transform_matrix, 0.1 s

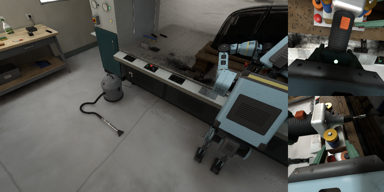R 619 10 309, 1 78 -62, 100 -1 0, 56. L 497 82 343, 31 -3 -95, -13 -99 -1, 70. Base. Camera -1050 222 1046, 57 43 -70, 61 -79 1
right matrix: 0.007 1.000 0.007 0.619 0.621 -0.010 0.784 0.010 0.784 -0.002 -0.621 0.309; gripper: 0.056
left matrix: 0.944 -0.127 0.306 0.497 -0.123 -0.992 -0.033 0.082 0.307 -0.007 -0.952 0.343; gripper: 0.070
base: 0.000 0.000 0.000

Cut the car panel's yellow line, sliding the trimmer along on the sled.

right matrix: 0.009 1.000 0.007 0.620 0.624 -0.011 0.782 -0.003 0.782 -0.003 -0.624 0.308; gripper: 0.016
left matrix: 0.941 -0.138 0.308 0.503 -0.133 -0.990 -0.037 0.071 0.310 -0.006 -0.951 0.344; gripper: 0.060
base: 0.000 0.000 0.001
